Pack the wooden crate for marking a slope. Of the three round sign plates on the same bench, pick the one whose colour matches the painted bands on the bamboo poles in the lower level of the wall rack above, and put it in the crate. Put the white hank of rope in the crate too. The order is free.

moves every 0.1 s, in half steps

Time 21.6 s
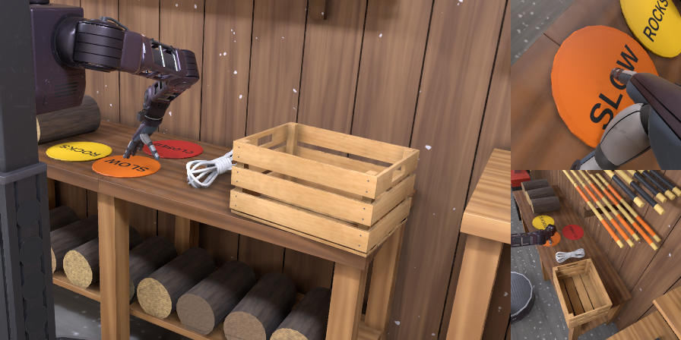C519 R425643668528594480423535553081t513489603i523621581m504629585r485622582l468603571e455562613

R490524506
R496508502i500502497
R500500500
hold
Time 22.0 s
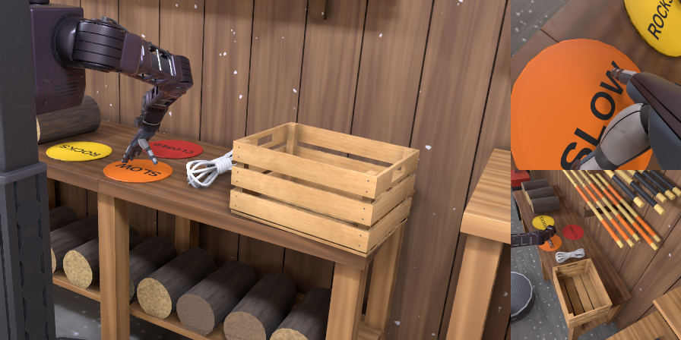C519 R423646669528594480423534554081t513489603i523621581m504629585r485622582l468603571e452565614

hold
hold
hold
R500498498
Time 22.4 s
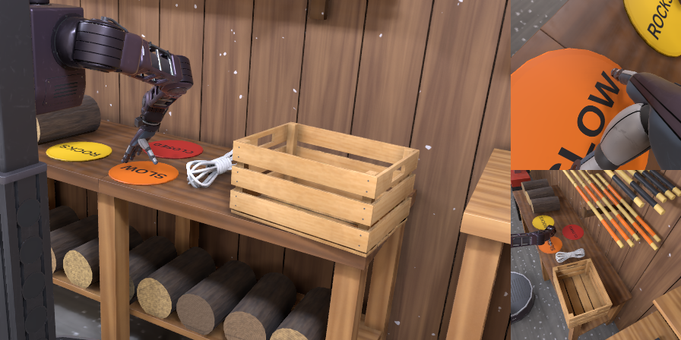C519 R423646669528594480423534554081t513489603i523621581m504629585r485622582l468603571e452565614

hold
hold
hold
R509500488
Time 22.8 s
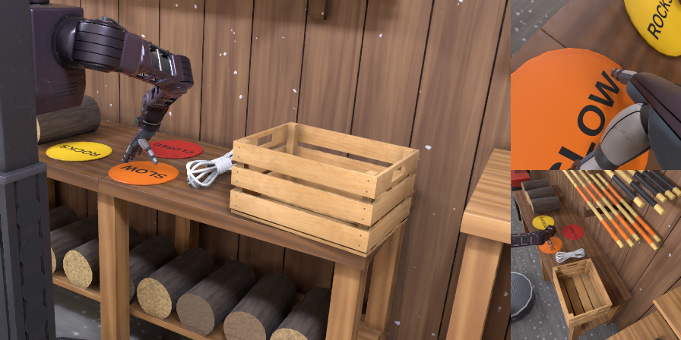C519 R424646669528594480423534554081t513489603i523621581m504629585r485622582l468603571e452565614

R521500475500504500500
R532498463500506500500e549478480
R540498456500510500500e555474476
R544498450500510500500e559480469
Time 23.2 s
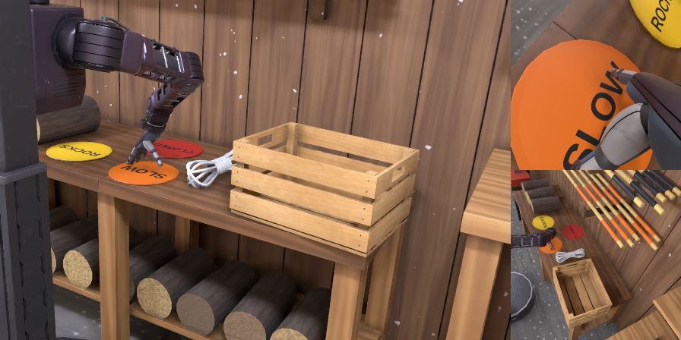C519 R429646663527594479425534556081t513489603i523621581m504629585r485622582l468603571e460562610

R544500450500510500500e558494461
R536500456500508500500e548498464
R529500467500506500500e537498470
R515498481500504500500
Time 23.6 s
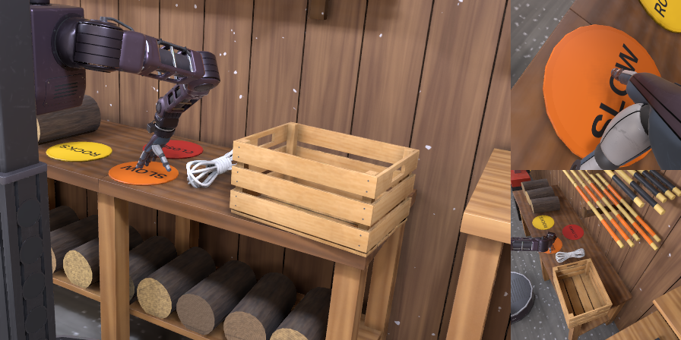C519 R436646656526594478428534561081t513489603i523621581m504629585r485622582l468603571e470560604

hold
hold
hold
hold
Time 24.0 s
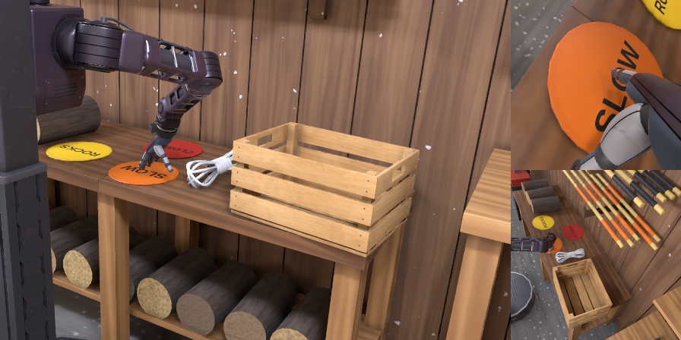C519 R438646654526594478429534561081t513489603i523621581m504629585r485622582l468603571e471560603

R498512498
R498522498
R498526498
R496518500
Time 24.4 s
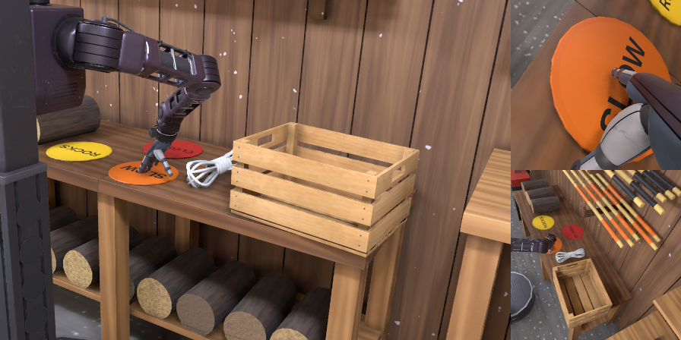C519 R438649654525594478429533562081t513489603i523621581m504630584r485622582l468603571e470563603

R498510496
R497508488m499498503
R497506474m499496505
R496504460m501496505
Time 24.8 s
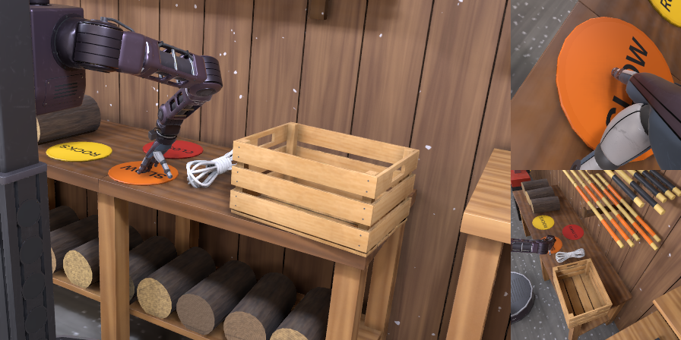C519 R438650652525595479429532562081t513489603i523621581m501632582r485622582l468603571e471563602

R497504440m504494508
R499504426m507493509
R498504418m510490511e533484471
R496504418m510492508
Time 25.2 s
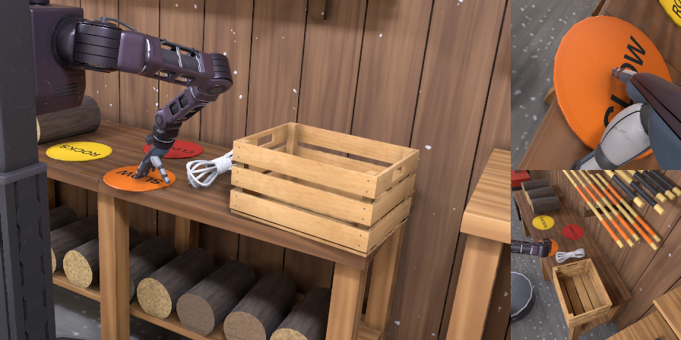C519 R437650639525595480429532562081t513489603i523622580m506631584r485622582l468603571e478560596

R497504426m509495505
R497504438m504496504
R498504456m498495506
R499504470m492494506
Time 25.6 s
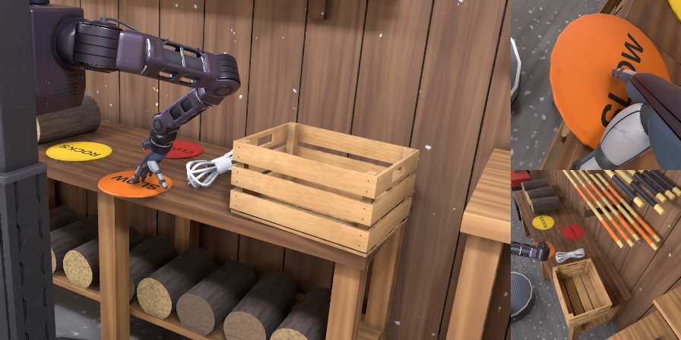C519 R437650629524595480428532562081t513489603i523622580m508631583r485622582l468603571e483560590

R499502484m489493507
R500498492i500501499m489492508
R502480496m491490510
R502464498m495492508
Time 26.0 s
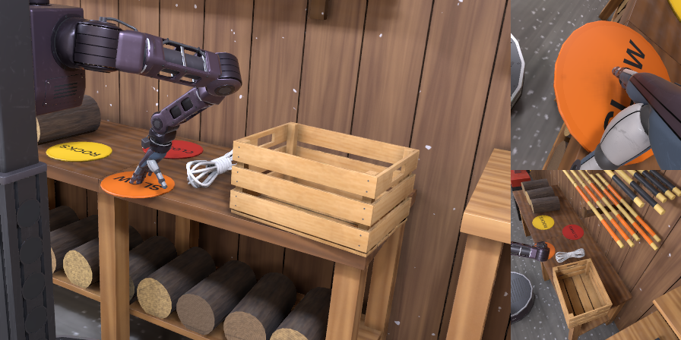C519 R437648627525594479428533562081t513489603i523622579m496624590r485622582l468603571e483559589

R500466500m503494506
Rm507504497
Rm507506494
Ri500499501m504506494
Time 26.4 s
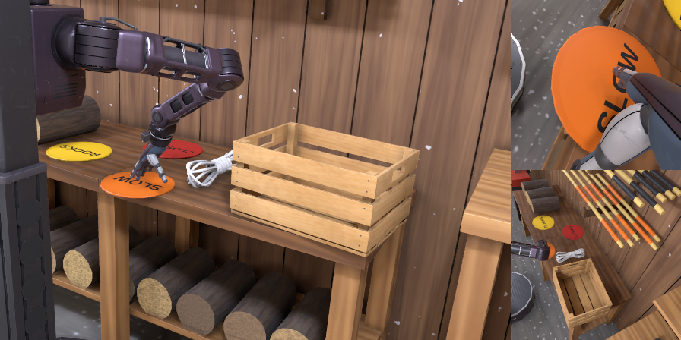C519 R437645627526594478429534561081t513489603i523623579m502626588r485622582l468603571e484556589

hold
R486494499498492496500t500513501i496471522m500461518r504458520l507485514
R462484500496478492500i495450525m500450518r504456520l509476519
R442480501495462488500t500512501m500456513e462478556
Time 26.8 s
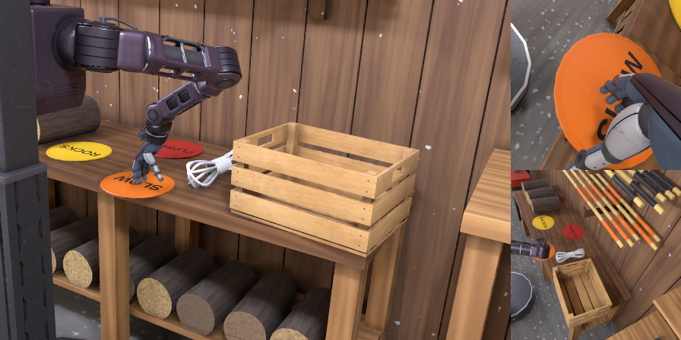C519 R434643627530593479425537554076t512499604i519588603m503588605r489585601l474588586e483555592

R432482499499450482500t500507501i498471507r501483502
R434490499503442478500t500508500i499491501m500487500r501488501l502491504
R436494497505438476500t500509499i500501501m500502501r500505501l500499500
R440498497505436476500t500514497i500513500m500510500r500515500l500509495e436502555
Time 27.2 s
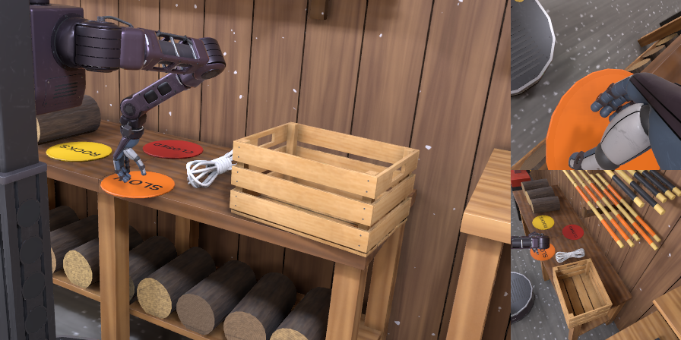C519 R422641628549587496416548524052t513510605i518573606m503576606r489577603l477578591e472552604

R442500495503436476500t500496499i500509500m500497500r500501500l500499500e444522540
R442500497501436478500t500498500i500495499m500490499r500491499l500491502e451544526
R442500497499436478500m500489499r500490499e455554518
R444498496497438478500i500490500m500495500r500492499e445542522
